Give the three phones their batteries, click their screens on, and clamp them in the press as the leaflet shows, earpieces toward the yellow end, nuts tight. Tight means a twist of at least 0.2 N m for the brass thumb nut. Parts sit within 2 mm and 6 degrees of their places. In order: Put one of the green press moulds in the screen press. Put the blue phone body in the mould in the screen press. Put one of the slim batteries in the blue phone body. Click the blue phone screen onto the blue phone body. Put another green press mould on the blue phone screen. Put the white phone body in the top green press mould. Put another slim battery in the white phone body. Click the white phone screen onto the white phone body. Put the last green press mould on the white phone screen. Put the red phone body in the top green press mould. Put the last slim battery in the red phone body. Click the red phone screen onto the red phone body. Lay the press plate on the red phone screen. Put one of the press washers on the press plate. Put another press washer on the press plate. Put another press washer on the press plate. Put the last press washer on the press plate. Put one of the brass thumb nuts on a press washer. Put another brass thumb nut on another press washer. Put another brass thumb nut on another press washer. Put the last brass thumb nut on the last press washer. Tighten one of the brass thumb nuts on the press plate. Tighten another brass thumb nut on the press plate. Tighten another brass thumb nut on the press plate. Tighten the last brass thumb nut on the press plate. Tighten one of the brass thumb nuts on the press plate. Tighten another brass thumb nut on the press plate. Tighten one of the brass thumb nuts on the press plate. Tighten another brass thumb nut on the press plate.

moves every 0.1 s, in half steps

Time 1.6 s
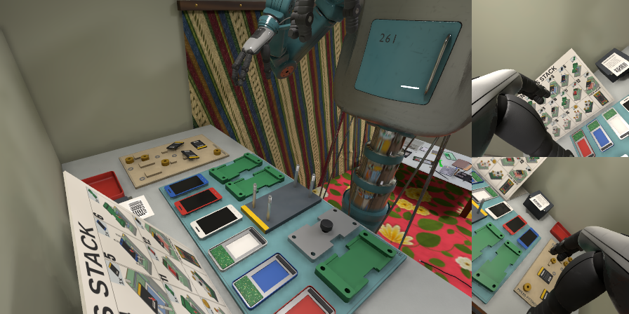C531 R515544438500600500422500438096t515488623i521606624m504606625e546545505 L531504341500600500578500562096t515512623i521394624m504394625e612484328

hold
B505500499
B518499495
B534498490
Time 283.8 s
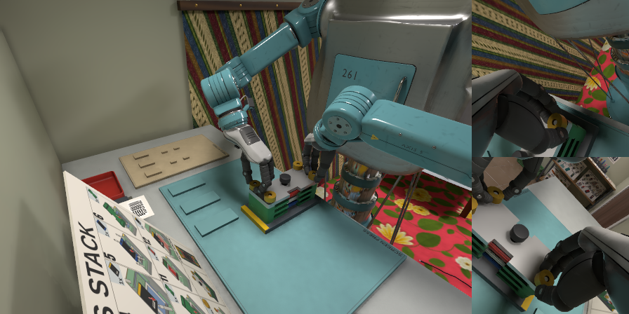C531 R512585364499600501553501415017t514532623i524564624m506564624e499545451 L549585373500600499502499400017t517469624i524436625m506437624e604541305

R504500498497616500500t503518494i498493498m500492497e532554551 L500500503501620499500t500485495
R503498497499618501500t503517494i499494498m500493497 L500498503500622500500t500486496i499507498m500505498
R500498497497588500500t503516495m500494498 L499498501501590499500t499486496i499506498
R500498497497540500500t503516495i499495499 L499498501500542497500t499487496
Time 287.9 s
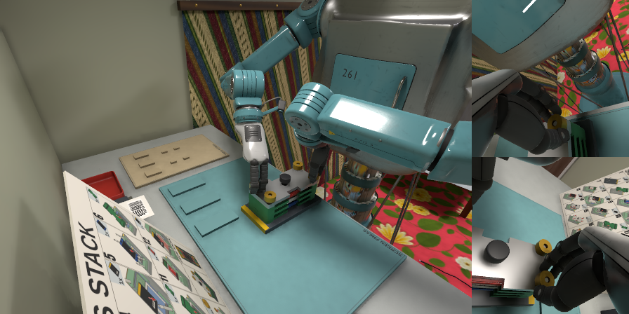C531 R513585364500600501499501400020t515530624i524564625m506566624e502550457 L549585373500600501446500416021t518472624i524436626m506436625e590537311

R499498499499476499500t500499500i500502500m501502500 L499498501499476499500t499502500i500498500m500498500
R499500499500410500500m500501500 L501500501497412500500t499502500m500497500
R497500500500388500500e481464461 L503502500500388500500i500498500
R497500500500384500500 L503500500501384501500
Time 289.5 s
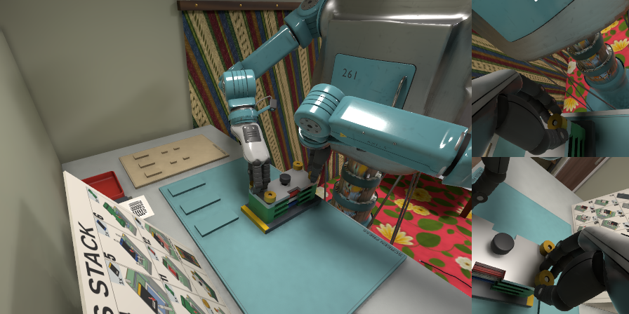C531 R512585364500600501512501401018t515531624i524564624m506565624e502550456 L548585373500600500459500409019t517471624i524437625m506437624e594538309

R501498499497550500500t501499500i500502500m500501500 L499498501500552500500
R500498500499458499500t501499500i500502500m500502500 L501498501500460500500t499502500i500499500m500498500
R499500499501402499500i500502500m500502500 L503500500500402500500i500499500m500498500
R499500499500386500500 L503500500501388499500
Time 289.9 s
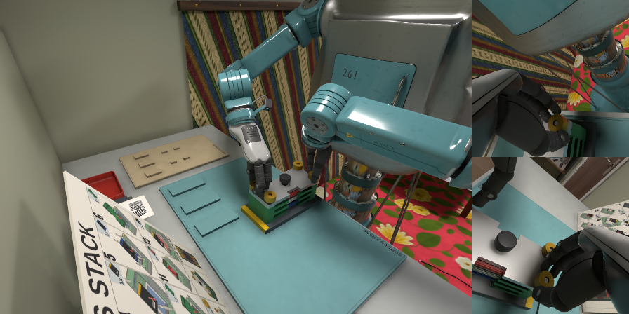C531 R512585364500600501541501409023t516529624i524567625m506567625e501548456 L548585373499600499488499401023t516473624i524435625m506435624e596539308

R497500500500384500500 L501500501501386499500i500499500
R499500501500382500500t499501499i500499500m500499500 L501500501500384500500
R501500499501382499500t499499500i500498501m500502501 L500500500501384501500t499500500i500503500m500502501e574546502
R500502500501382499500t500508498i500498500m500498500 L499500501501384501500t500491498i499504499m500501500
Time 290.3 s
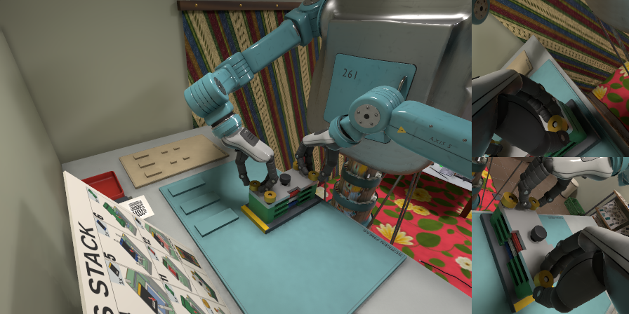C531 R512585364499600500596500471023t515529624i524567625m506567625e500540439 L549585373500600500566500425023t516474624i524436625m506436624e613544304

R500500500501418499500t502520494i499493498m500492497 L499500501501418501500t501479494i498509497m500507497
R501498501501504499500t503529489i498488496m499487495 L500500500500506500500t503471490i498512496m499511495
R503498503501578501500t502525490 L500500500499580499500t503475491i499510497
R503498503500610500500t502525490i498489497 L497500500500612500500t502476491i499511497m499511496e447456487
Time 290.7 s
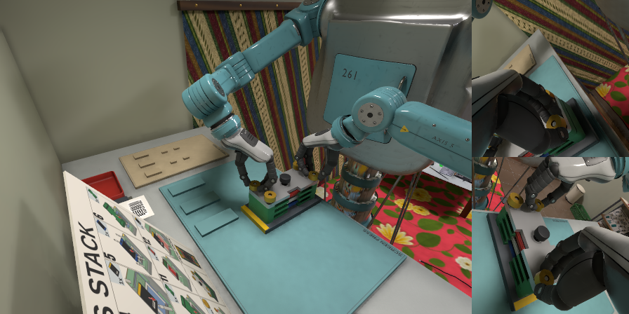C531 R511585364499600500591501458017t516533623i523565625m505565624e500539437 L549585373501600499555499417017t518469624i524438624m506437624e614545305

R504498501499616499500t502523491 L497500500501618501500t500478492i499510497
R504498501499616499500t502522492i499490497m500490497 L497498500500618500500t498480493i498508497m500508497
R504498498499616499500t501516495i499493498m500493498e516542566 L496498502500618500500t498486496i499506498m500506498
R504500498499616499500t500506498i500498499m500498499 L496498502501618499500t499495498i500502499m500502499
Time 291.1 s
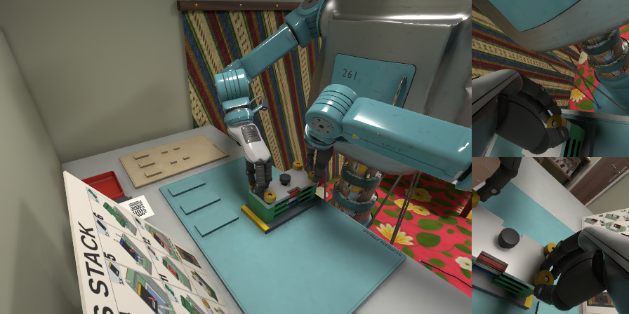C531 R512585364499600501528501404018t515532624i523565625m505564625e500548455 L549585373499600499475499403017t519470624i524438624m505437624e598540308

R503498497499606499500t500500499i500501500m500501500 L496498502501608499500t500501500i501500500m500499500
R500498497499530499500t501500499i500502500m500502499 L497498503501534499500i500499500m500499500
R499500499500444500500t501499499i500503500 L500498503500446500500t499501500i499499500m500498500
R497502500501396501500t501501500i500502500m500501500e476464476 L501500501500398500500t498501500i499499500m500498500
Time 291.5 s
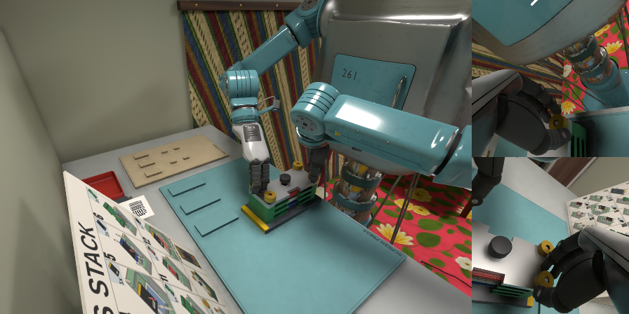C531 R512585364500600500526501403022t516529623i524567625m505566624e501550457 L548585373499600499472499404022t519472624i524436625m505435624e593539311

R497500500500384500500i500499500 L503500500500386500500m500499500
R499500499500382500500 L501500501500384500500i500499500
R499500499500382500500t499499501i500502501m501501501 L501500501501384501500t498500500i500498501m501499501
R500500500501382499500t499497501i500502501m501497501 L500500500501384501500t497500500i500500501m501499501
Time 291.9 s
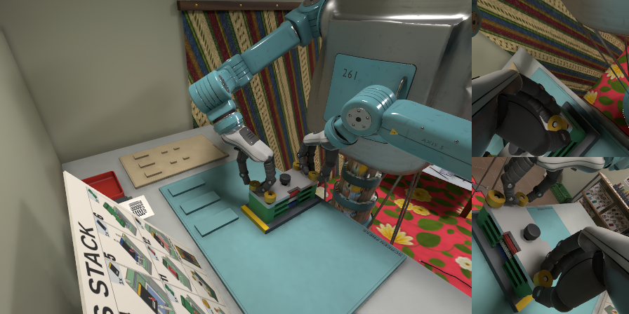C531 R512585364499600499589500455023t515529624i524568625m506566625e499542444 L549585373500600499553499415024t517473624i524434625m506435624e610542304

R501502501501382499500t500505499i500498500m501500500 L499502501503386500500t499488498i499505499m500502500
R501500501501432499500t501518495i499491498m500493497 L499500501t501477493i498511497m500509497
R501500501503524500500t503528490i498486496m500488495 L501500501501524501500t503471489i498513495m499512495
R500500503501590501500t502525491m500489496 L499500501497590500500t503477492i499510497m499510496
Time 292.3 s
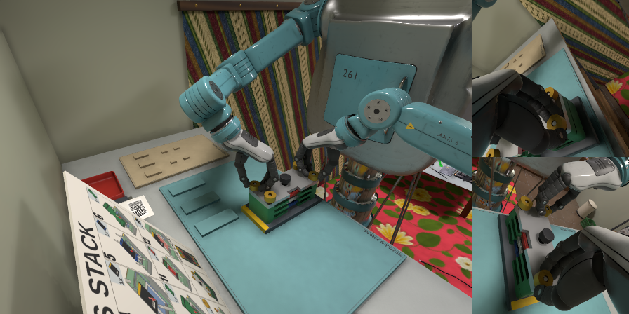C531 R512585363499600500596500473018t515532624i523565625m506564624e502538433 L549585373500600500568500427017t516469624i523437625m506436624e615546305

R502498504500612500500i499489497 L499500501499614499500t502479493e444458493
R503498503500616500500t503521493i499490497m500491497 L497498500501618499500t501481494i499508498m500508497
R504500501500618497500t503519494i499491498 L497498500501618499500t500483495i499507498m500507498
R504500501499618499500t504516495i499493498m499493498e520546564 L497500503500618500500t500485495i499506498m500505498
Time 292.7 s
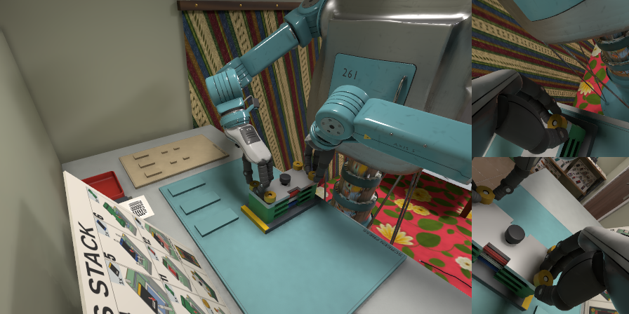C531 R512585364499600501544501410018t514532624i524565625m507564625e500546452 L549585373500600499491499400018t517470624i524437625m506437624e602539306

R504500501499618499500t504515495i499494498m499494498e537558536 L497500503500620500500t499487496m500505498
R504498498499608499500t504513496i499495498m500495498 L497498503501608499500t498488497i499505499m500504499
R503498497497566500500t503512497i499496499 L497498503500566497500t498489497
Ri499495499
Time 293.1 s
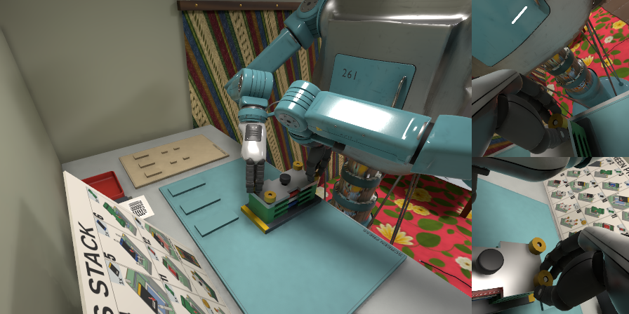C531 R512585364500600500486500401019t514530624i524565625m506564625e506555457 L548585373500600500436500423018t517470624i524436625m506437625e586536314

R501498499t503513496 L500498503t497490497m500503498
Ri499496499 Lt497491497i499505498
R500500500 L500500500500500500500m501503499
hold
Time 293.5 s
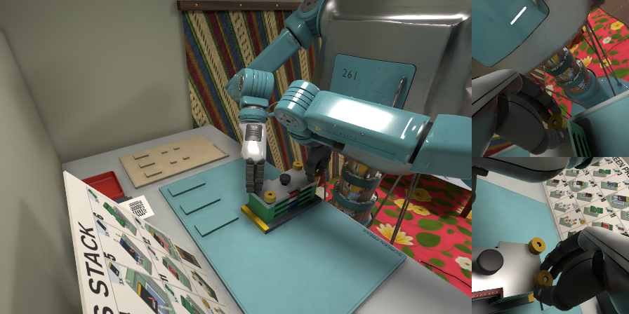C531 R512585364499600500485500401019t515531624i523565625m507564625e506555457 L549585373500600500436500423019t516470624i523437625m506436625e585536314

Lt497491498
hold
R500500500 L500500500500500500500
hold
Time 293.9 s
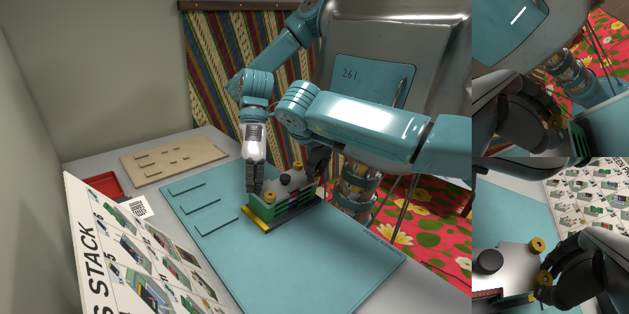C531 R512585364499600500485500401019t515531624i523565625m507564625e506555457 L549585373500600500436500423019t515470624i523437625m507436625e586536314

hold
hold
Rt503511497m499496499 Lt499492498i500503500
Rt501504499i500498500m500498500 Lt499497499i500501499m500501499
